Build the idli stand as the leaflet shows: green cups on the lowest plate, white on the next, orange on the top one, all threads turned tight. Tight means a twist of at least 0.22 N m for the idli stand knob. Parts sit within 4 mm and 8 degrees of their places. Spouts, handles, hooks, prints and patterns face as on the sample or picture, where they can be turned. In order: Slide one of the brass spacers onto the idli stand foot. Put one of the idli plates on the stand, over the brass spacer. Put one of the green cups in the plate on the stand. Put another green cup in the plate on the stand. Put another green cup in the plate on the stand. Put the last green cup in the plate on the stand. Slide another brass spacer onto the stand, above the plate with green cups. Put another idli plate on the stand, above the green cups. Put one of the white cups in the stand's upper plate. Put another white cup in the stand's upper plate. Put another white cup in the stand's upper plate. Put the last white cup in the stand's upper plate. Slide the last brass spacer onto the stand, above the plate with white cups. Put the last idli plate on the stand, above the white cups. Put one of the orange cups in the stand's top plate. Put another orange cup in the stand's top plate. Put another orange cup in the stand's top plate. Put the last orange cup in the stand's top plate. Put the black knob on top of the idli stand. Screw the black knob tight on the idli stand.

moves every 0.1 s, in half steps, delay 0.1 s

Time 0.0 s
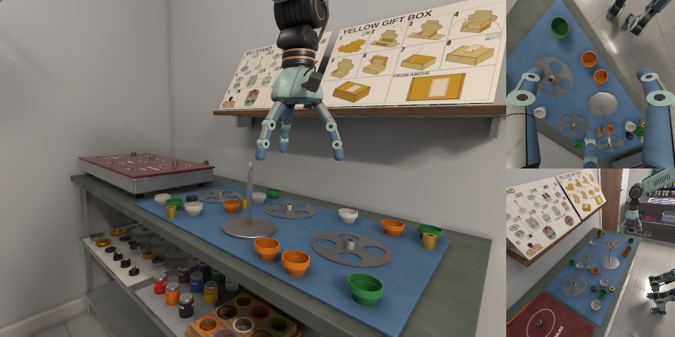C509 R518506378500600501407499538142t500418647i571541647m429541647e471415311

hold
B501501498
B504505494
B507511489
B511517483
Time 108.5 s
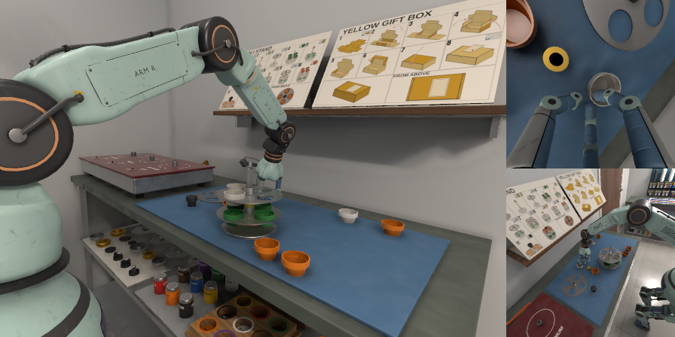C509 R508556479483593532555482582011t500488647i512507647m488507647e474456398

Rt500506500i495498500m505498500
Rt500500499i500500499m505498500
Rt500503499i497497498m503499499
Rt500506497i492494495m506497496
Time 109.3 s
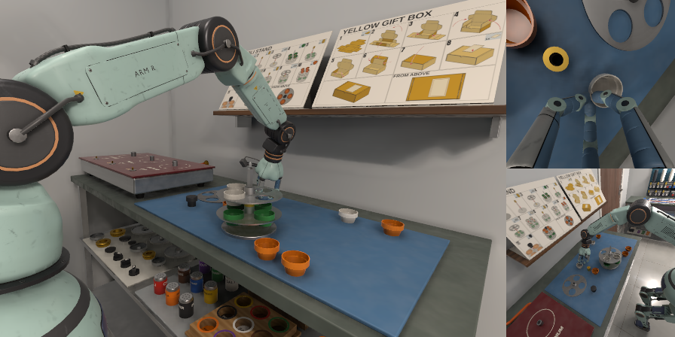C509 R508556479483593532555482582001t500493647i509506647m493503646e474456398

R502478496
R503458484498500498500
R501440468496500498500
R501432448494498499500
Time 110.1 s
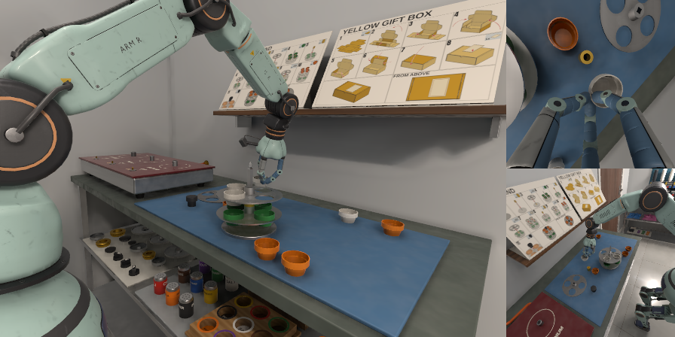C509 R509537463485595528553484583001t500493647i509506647m493503646e469438387

R504450413492496497500
R506460407494496497500
R506474407496498498500
R504494415
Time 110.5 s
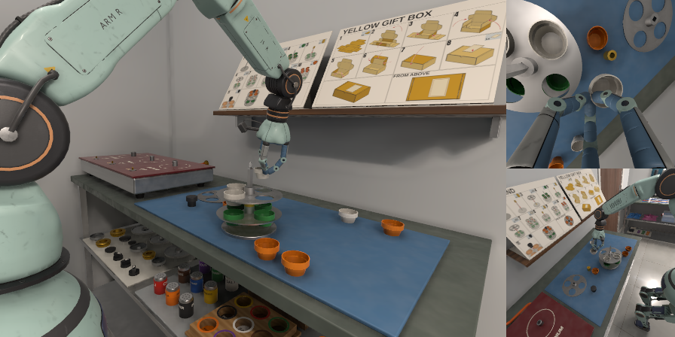C509 R509526444487596523550486585001t500493647i509506647m493503646e464426375

R504512427i490492494m508498496
R504518451
R502516474498500500500
R501510488
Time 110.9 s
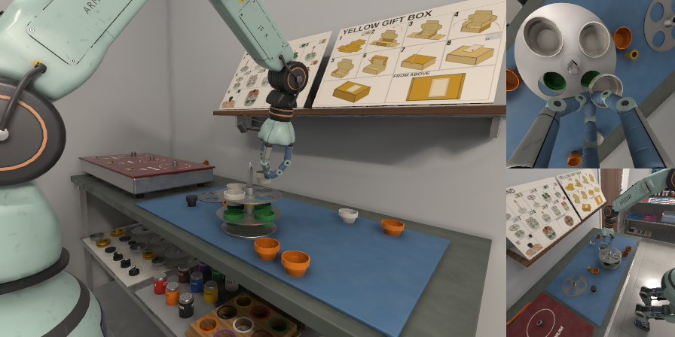C509 R510527429488597523550486585001t500493647i509506647m493504646e462421368

R500502496498500500500
R500500500
hold
R500502500
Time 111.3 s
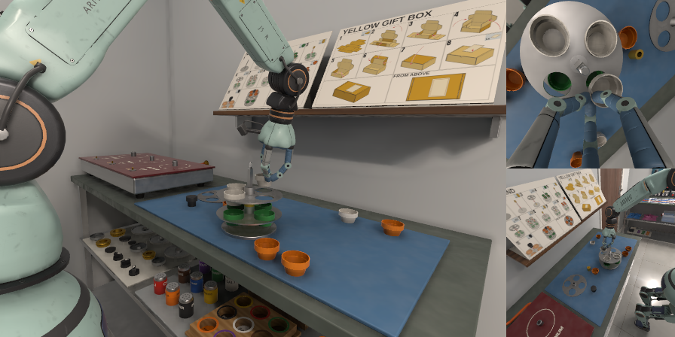C509 R510528427487597522550487586001t500493647i509506647m493504646e462421367

R498506500498500502500
R498512500496500504500
R498524500
R500532502498500502500
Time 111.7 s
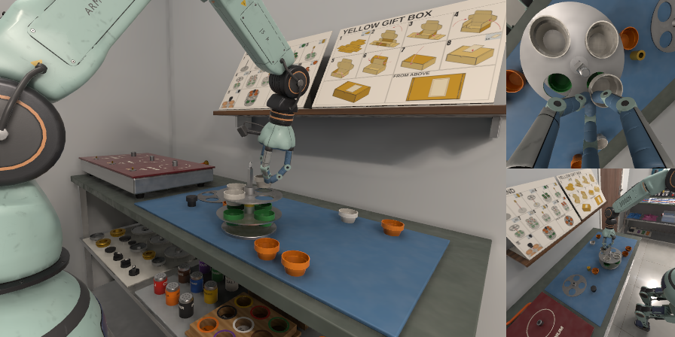C509 R510530427486597520550490586001t500493647i509506647m493504646e463422368

R500528500
R500520500
R500510500
hold
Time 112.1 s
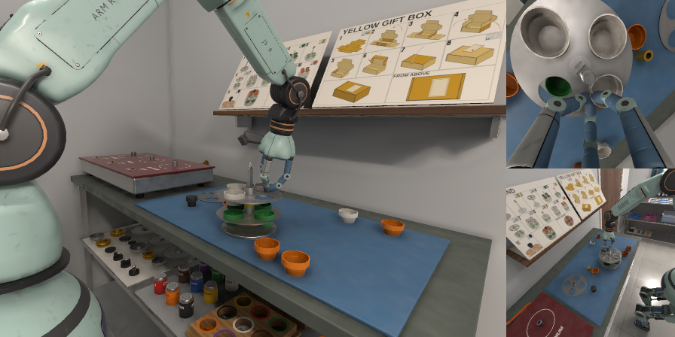C509 R510536427485597519551491586001t500493647i509506647m493504646e465424370

hold
Rt501507496i490491493m507498497
hold
Rt501505498i493494496m505499498
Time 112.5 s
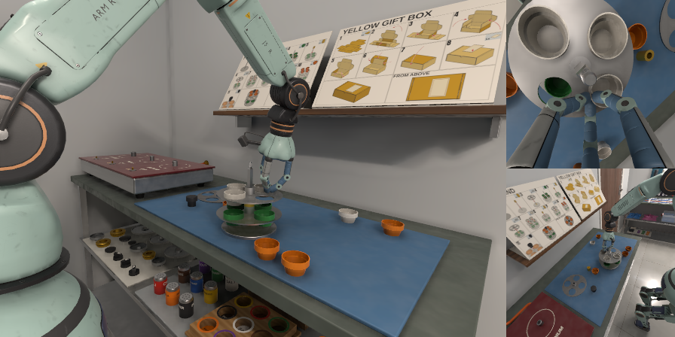C509 R510536427485597519551491586001t500493646i509506647m493504646e465424371

Rt500501499i498499499m501500499
R500498500t500498500i501501500m499501500
Rt500496500i503502500m497502500
R500496500t500492500i505503499m494503500
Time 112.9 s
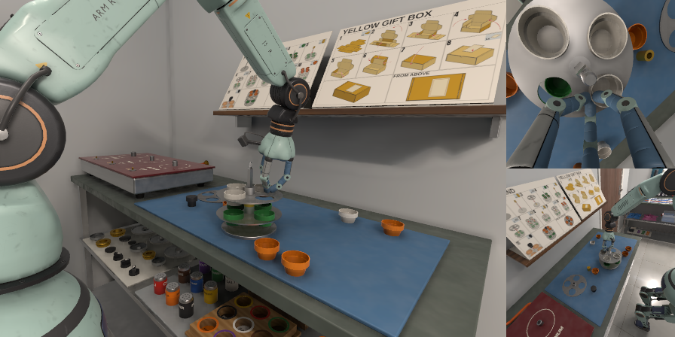C509 R510536427485597519551491586003t500492646i510507647m492504646e465424371

R500488500t500490500i508504499m491505500
R506480499i505502500m494504500
R528474499500502500500
R554476503500508498500
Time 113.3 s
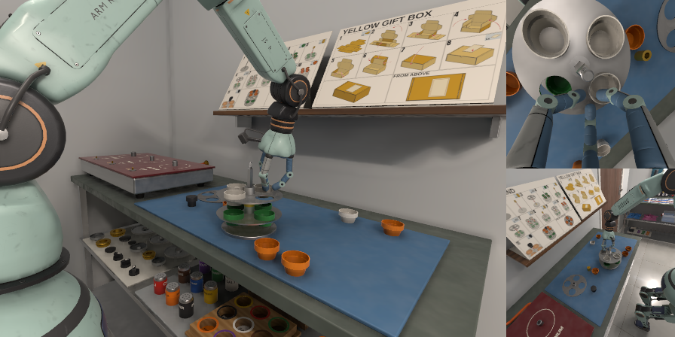C509 R510533427485597519550491586020t500482646i516510646m485508646e465424370

R581494507502520498500
R593512512506530497500
R598526513506534497500
R598532515508538497500
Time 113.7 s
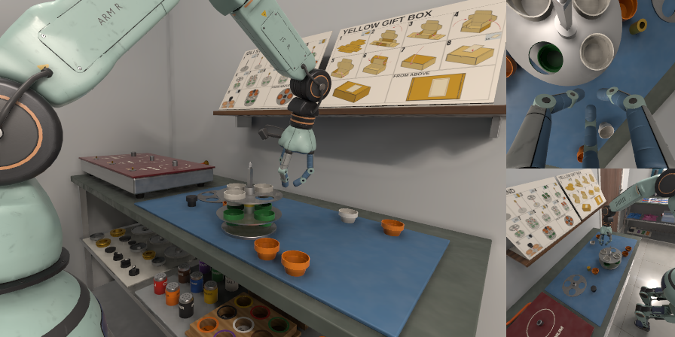C509 R526531428489597523561489578022t500481646i517510647m484509646e472428371

R596536516508538497500
R594538516508536497500
R594540516510536499500
R592538516510534499500
